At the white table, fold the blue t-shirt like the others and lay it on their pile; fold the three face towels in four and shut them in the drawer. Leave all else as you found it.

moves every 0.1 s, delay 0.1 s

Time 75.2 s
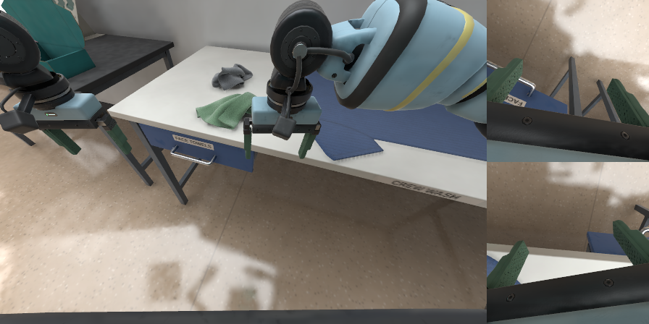C551 R518572313501600500400501499110e591528291 L417573315500600499400499498110e369530257 E500550

hold
E490496
E466487
E432475
E401464
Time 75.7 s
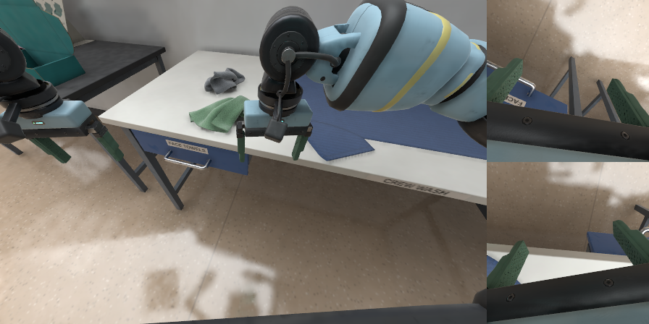C549 R512573314501600500400501492110e586528297 L411574309500600499400499491110e368530247 E495548

E382457
E380456
E396462
E428474
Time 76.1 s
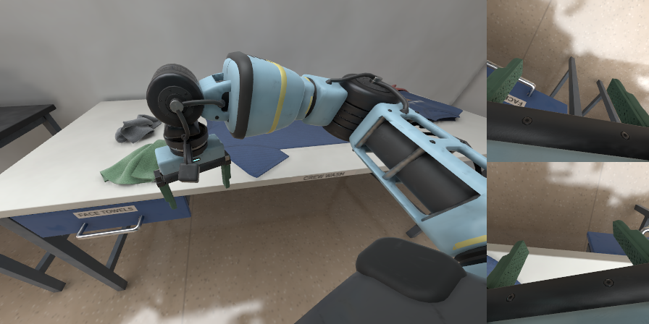C538 R467577306500600501418501442110e540533329 L383578250500600499419499442110e377535175 E465537

hold
hold
hold
hold
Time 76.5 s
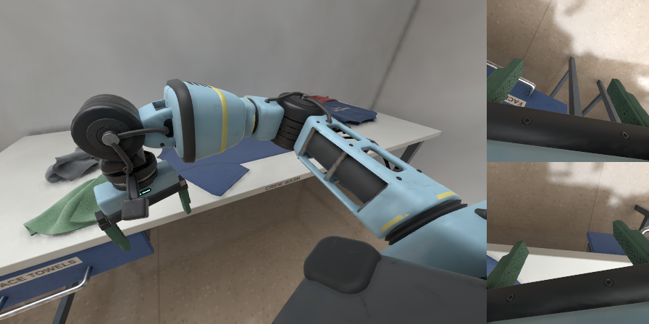C535 R457578301500600501427501432110e526534333 L381579234500600499427499431110e385536159 E457535

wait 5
R500501500e501498500 L500501500e500497499
Re500497499 Le501496499
hold
Re500497499 Le501495499
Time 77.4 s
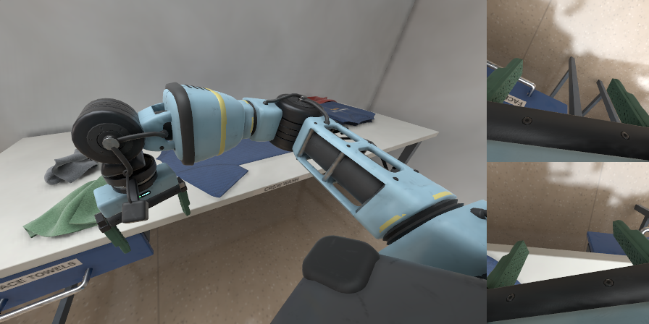C535 R457580301500600501427501432110e526535333 L381581234500600499427499431110e385536158 E457534

Re501494499 Le501492499
Re502492499 Le501490499
Re502493499 Le501491499
Re502492499 Le501489499
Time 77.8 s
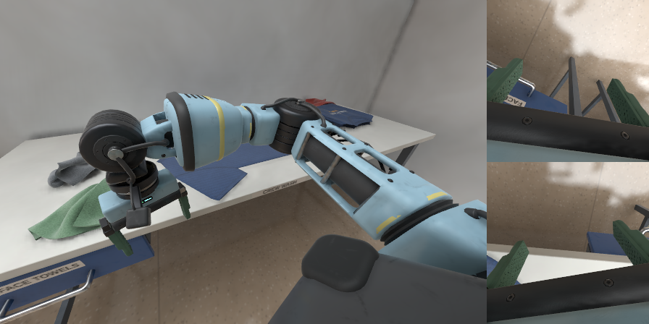C535 R456584302500600501427501432110e525537334 L380585235500600499427499431110e385538159 E457534

Re501491498 L500501500e501489499
R500501500e502492499 Le501489500
R499500500e501491498 Le501489500
Re501491498 L500502500e501488500
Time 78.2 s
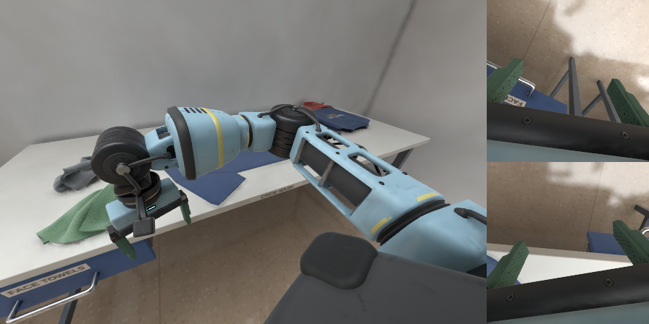C535 R455591304500600501427501432110e525540335 L379592236500600499427500431110e384540160 E457534

Re501488498 Le502485501
Re501490498 Le501487501
Re501491498 Le501488500
Re501490498 Le501488501
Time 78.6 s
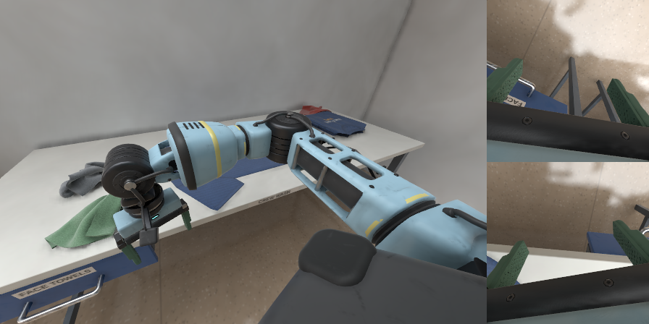C535 R453601305500600501427501432110e523544335 L377602238500600499427500431110e383543162 E457534

Re501491498 Le501489501
Re501491498 Le501489501
Re501491497 Le501489501
R500501500e501490496 Le502487502
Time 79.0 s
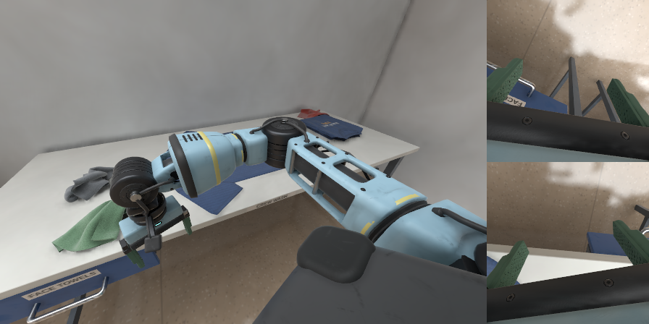C535 R452608307500600501427501432110e522547336 L376609239500600499427500431110e382545164 E457534

Re500487496 Le502484503
Re500488496 L500501500e502485503
Re500489495 Le502487503
Re500488494 Le503486503
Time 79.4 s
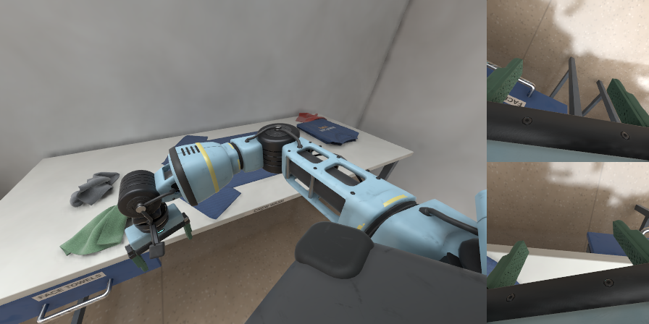C535 R450617309500600501427501432110e520552337 L374618241500600499427500431110e381549167 E457534

R500500499499500500500e500487493 L500501500e504484504
Re500486492 Le504483505
Re500486491 L500500500e505483506
R500500500e500486490 Le506483506
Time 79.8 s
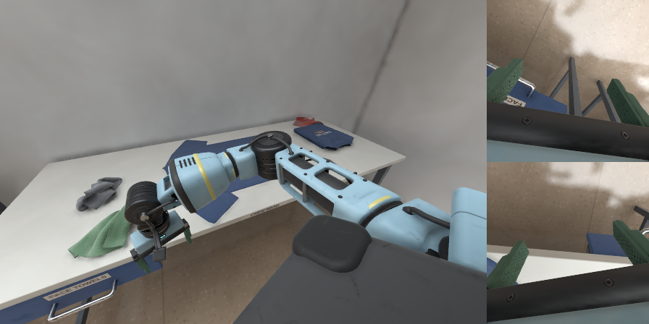C535 R447628312501600500427500432110e517557337 L370629245500600499427500431110e379553172 E457534

Re500485488 Le507483507
Re500485487 Le508483507
Re500487487 L500500500e508486507
Re500490488 Le508489506
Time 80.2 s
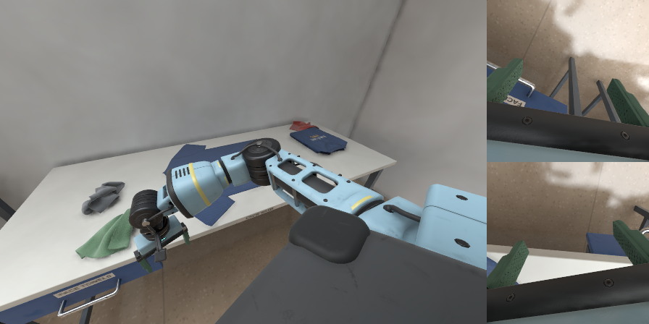C535 R442639317501600500427501432110e512562337 L365640250500600499427500431110e377557180 E457534

R500500500e500492489 L500499500e507491505
R499498500e500492490 Le507492504
Re500493491 Le507493503
R500499500e501494492 Le506495503
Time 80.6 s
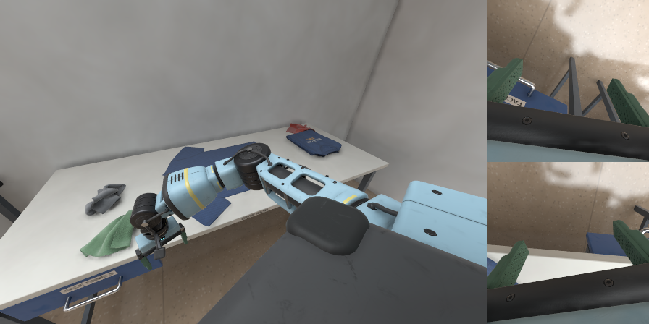C535 R437647322501600500427500432110e508566337 L361647255501600499427500431110e376560187 E457534

Re501495494 L500498500
R499498500
hold
Re501498498 Le502498500
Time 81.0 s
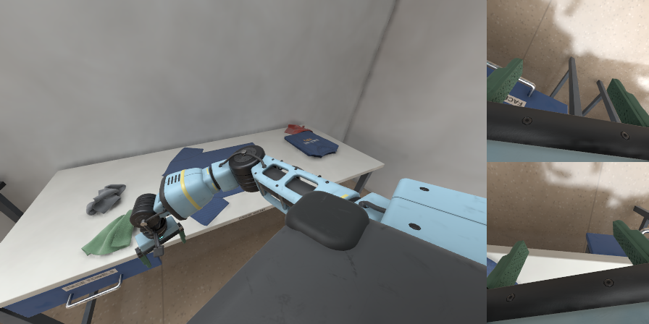C535 R434650325501600500427500432110e505567337 L358650258501600499427500431110e375562191 E457534

R499497501501501501500
R499497501 L499497501
hold
hold
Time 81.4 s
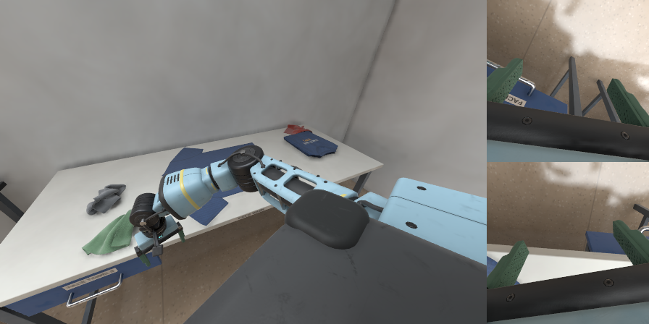C535 R433650326500600500426500432110e504568337 L358651258501600499427500431110e375562192 E457534

hold
hold
hold
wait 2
R516495509 L501495494
